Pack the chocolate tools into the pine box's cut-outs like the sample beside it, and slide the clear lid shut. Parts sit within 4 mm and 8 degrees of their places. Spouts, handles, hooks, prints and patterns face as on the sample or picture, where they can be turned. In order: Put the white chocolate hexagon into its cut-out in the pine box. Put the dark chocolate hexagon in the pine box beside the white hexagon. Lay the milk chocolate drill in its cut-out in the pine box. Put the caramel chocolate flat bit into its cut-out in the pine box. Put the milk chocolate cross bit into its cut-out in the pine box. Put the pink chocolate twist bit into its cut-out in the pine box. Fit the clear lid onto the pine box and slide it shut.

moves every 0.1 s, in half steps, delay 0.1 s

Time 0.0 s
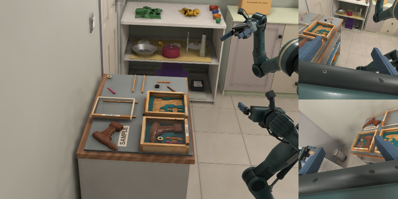C531 R597656660424524439452542577110e659714703 L600677541489526596599510508110e666705472

hold
B503499502
B511495507
B523490513
B534484520
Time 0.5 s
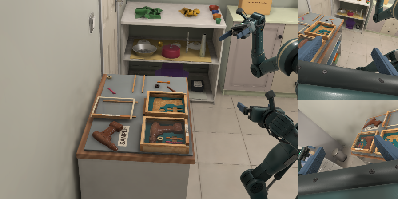C531 R591655658425524438450542576110e652714703 L597677540487526596599510510110e663705473

B544480525
B551478530
B557476533
B560474535
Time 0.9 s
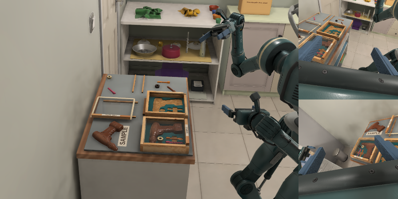C531 R567656654430524433445542572110e629714702 L581677536481526595598510517110e654705473

B561474535
B558475534
B554477532
B548479528
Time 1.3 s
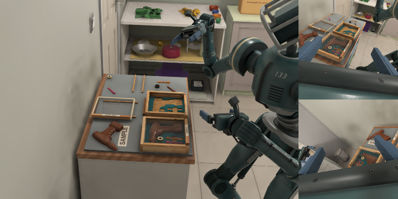C531 R529656642438524425437543565110e581714697 L557677527470526592595510529110e635705473

B540483523
B530487518
B518492512
B507496505
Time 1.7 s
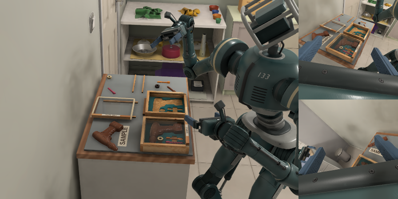C531 R512656634443524422434543562110e561714692 L546678521465526590594509534110e627705472

hold
hold
hold
hold
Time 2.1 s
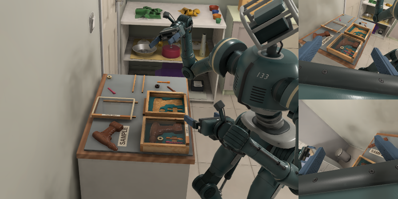C531 R512655635443524422434542562110e561714692 L547677521465526590594510534110e627705472

hold
hold
R489510511502504500460
R475522527504510500460
R457536546508518499460
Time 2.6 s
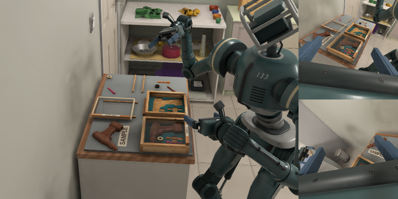C531 R510657636441524423435542563106e561715692 L546677521465526590594510534110e627705472

R445548557510526501460
R438558568512530499460
R435562573512530499460
R435564575512532497463
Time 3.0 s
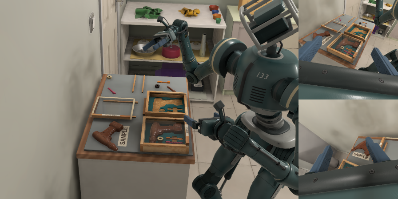C531 R499668649428530437448537577070e566720690 L546677521465526590594510534110e627705472

R437564574512534497500
R439564576513534494500
R439566576513534494500
R441568576513536494500
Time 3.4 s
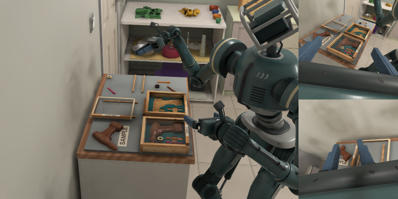C531 R484684667416539462472530591037e573724689 L546677521465526590594510534110e627705472

R443566576511536493500
R445566575511536491500
R449566575511536491500
R453566574509536491500
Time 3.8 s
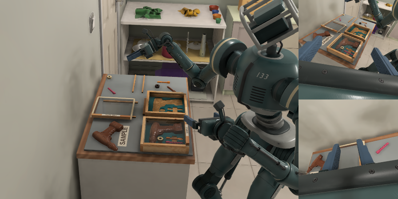C531 R473696681412546485495523597037e575725688 L546677521465526590594510534110e627705472

R455566572507536491500
R456564570507536489500
R458564570507536489500
R460564569507536489500
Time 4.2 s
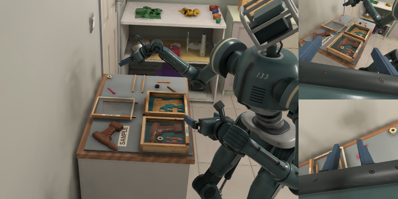C531 R464711697416553510522517596037e573725688 L546677521465526590594510534110e627705472

R464564567506536487500
R466564567504536487500e465488496
R468564567502536488500e468472516
R472564564500536488500e471448540
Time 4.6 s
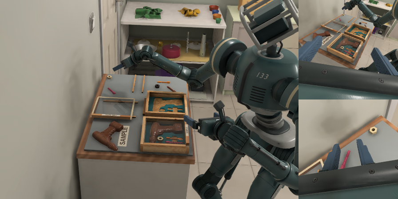C531 R456727713428560536550508586037e565722688 L546677521465526590594510534110e627705472

R474564562500536486500e468428548
R477560559500534488500e458430534
R483554555500532488500e451446512
R487542544499526490500e457466497
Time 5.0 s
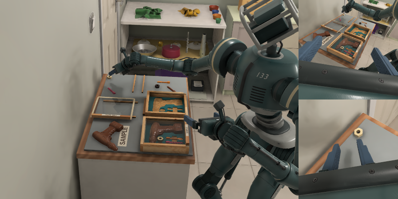C531 R452738725443565551568502573037e559711694 L546677521465526590594510534110e627705472

R492528529499518494500e467478494
R496514515
hold
hold
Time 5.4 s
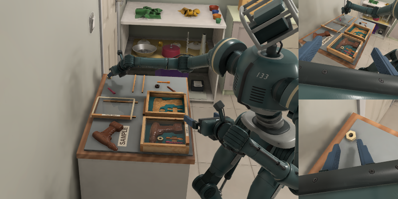C531 R451744730452567557576500565037e552706693 L546677521465526590594510534110e627705472

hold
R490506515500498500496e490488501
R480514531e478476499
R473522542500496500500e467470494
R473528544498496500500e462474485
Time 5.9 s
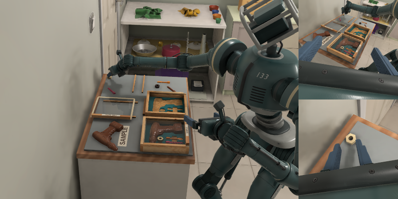C531 R449745733451567556575500566033e550704693 L546677521465526590594510534110e627705472

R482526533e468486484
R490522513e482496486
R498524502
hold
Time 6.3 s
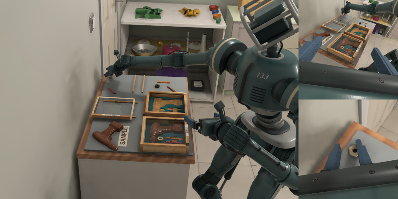C531 R444748740450566556574500567033e543700690 L547677521465526590594510534110e627705472

hold
hold
R507498495498502498500e510486517
R513474494498506498500e518464532
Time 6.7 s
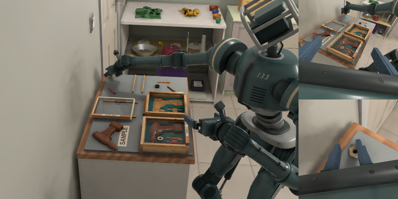C531 R445748740450566556575500567033e544699692 L547677521465526590594510534110e627705472

R521466493498510500500e521454538
R531476490498510498500
R523494491498506498500
hold
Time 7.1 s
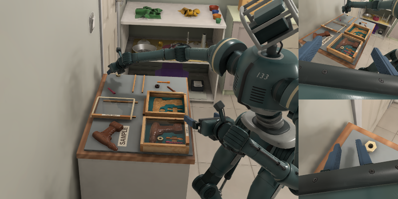C531 R450743739454567559579500562033e548691698 L546677521465526590594510534110e627705472

hold
hold
R511500509500498500504
R525502519500496500500
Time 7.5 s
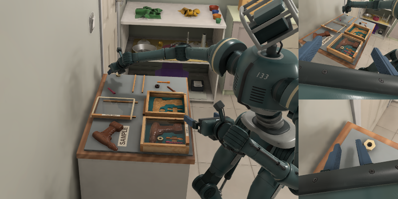C531 R450743739454567558578500562036e549690699 L546677521465526590594510534110e627705472

R531502522500494500500
R531502522500494500500e523462525
R529502521500494498500e527482519
R525508523500494498500e522496513
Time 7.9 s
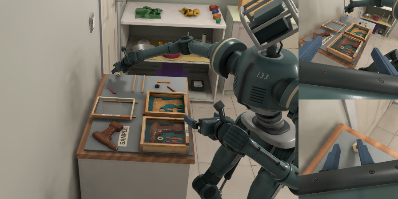C531 R457743744451567556576500566037e554683704 L546677521465526590594510534110e627705472

R515522522e504494503
R502532518500498500500e491498495
R495526511e487510492
R499520506e491514493
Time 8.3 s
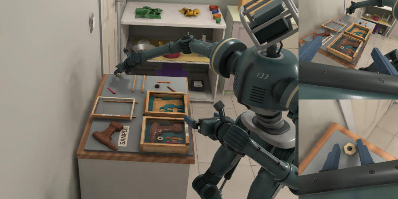C531 R458748748450567555574500567037e554683705 L546678521465526590594510534110e627705472

R500510502
hold
hold
R500500500500500500497
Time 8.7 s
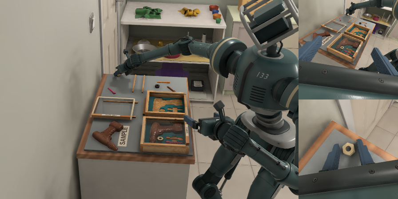C531 R458750748450567555574500567037e554685704 L546677521465526590594510534110e627705472

hold
R500500500500500500497
hold
R500500500500500500497
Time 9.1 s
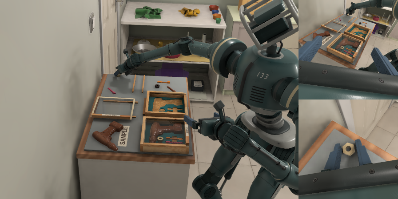C531 R458750748450567555574500567032e554685704 L546677521465526590594510534110e627705472

hold
R500500500500500500497
hold
R500500500500500500497
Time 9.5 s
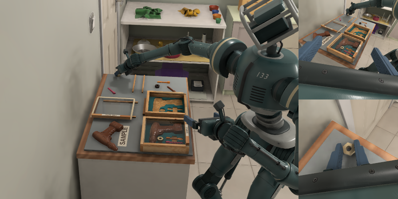C531 R458750748450567555574500567025e554685704 L546677521465526590594510534110e627705472

hold
R500498500
R502488500
R504474498500500500497
R507468489500496500500e514474514
R508468483500494498500e528502515
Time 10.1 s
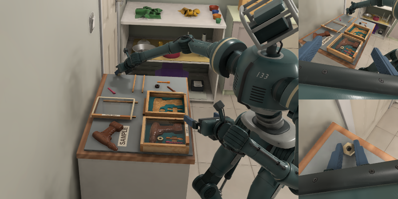C531 R458747748450567555574500567025e554681705 L546677521465526590594510534110e627705472

R512470484500494498500e544524515
R510466485500492502500e542534513
R512468484500492502500e541536509
R522468465500482500500
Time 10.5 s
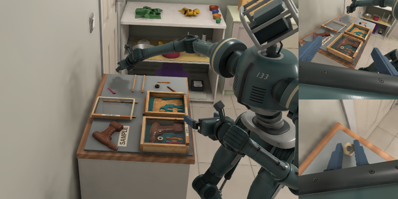C531 R460740744448568552571500571024e561684708 L546677521465526590594510534110e627705472

R537470443500470500500
R548474431500464500500e588548507
R547484428500462502500e581546500
R545492428500460502500e574546493
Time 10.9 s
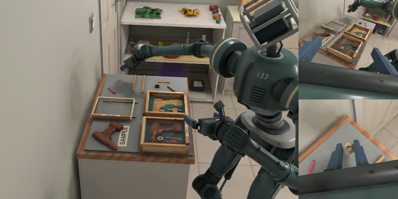C531 R469734732438568539553500585024e580695709 L546677521465526590594510534110e627705472

R545494428500460500500e569546487
R545494426500460500500e560546482
R545496424500460500500e556538481
R545498424500462500500e552532481
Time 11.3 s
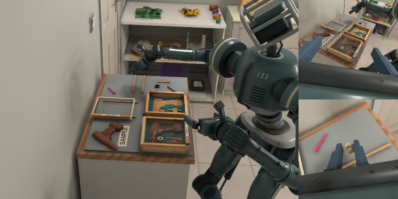C531 R477732718430567523530500595024e591702707 L546677521465526590594510534110e627705472

R545500426500462500500e548526480
R545502426500460500500e544526478
R543502426498460500500e539526477
R545504426498462500500e535528475
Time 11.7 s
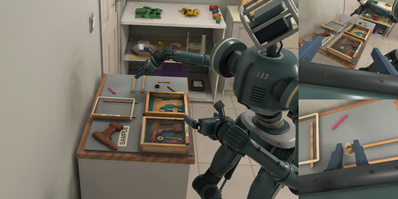C531 R487732702426567502502499600024e602709703 L546677521465526590594510534110e627705472

R545504428500462500500e534514482
R545506428500460500500e533506488
R545506428500460500500e526516481
R545508428500462500500e522518479
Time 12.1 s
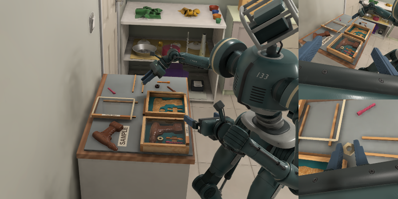C531 R497733687428567481474500597024e609712699 L546677521465526590594510534110e627705472

R545506426500462500500e520506485
R545508428500460498500
R545508428500460498500
R545510428500462500500e510512487
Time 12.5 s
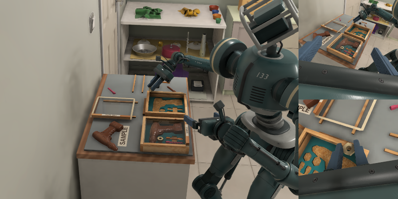C531 R506734671437567462448500585024e614714696 L546677521465526590594510534110e627705472

R545510428500462500500e507524477
R544508430500462500500e504516485
R540508434500464500500
R534508447500472500500
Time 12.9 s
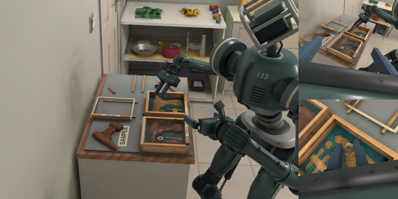C531 R516736656450567446426500567024e616717692 L546677521465526590594510534110e627705472

R524506463500480500500
R514504480500488498500
R505500493
hold
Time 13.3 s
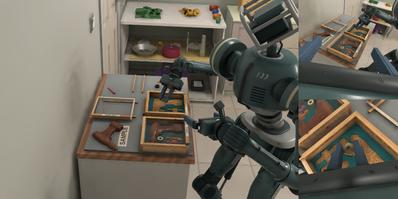C531 R521737647459568438416500555024e616716693 L546677521465526590594510534110e627705472

R500500500
hold
R498516498
R496534497
R496544497
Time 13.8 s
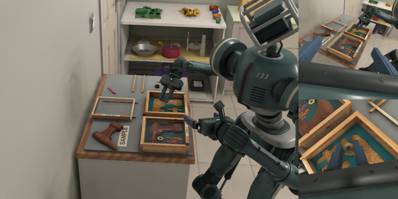C531 R521738647460568438416500555024e616717693 L546677521465526590594510534110e627705472

R496544499
R498536500500498500500
R498524500
R500512500
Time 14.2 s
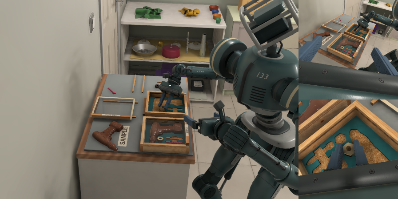C531 R521747647460568438416500554024e616719691 L546677521465526590594510534110e627705472

hold
hold
R500502500500500500504
hold
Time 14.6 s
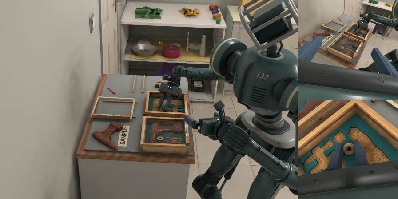C531 R520749647460568438416500554024e616719690 L546677521465526590594510534110e627705472

R500496500
R500480502
R500464512500504500500
R500452534498510500500
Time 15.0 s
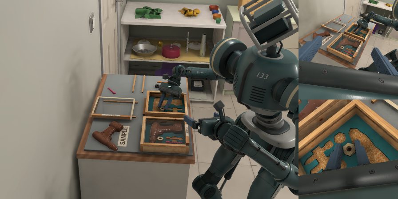C531 R521747647460568438416500554028e616719691 L546677521465526590594510534110e627705472

R504448560498516502500
R507460586498524502500e534496486
R507478602496528502500e532516466
R506492610496530502500e526516468
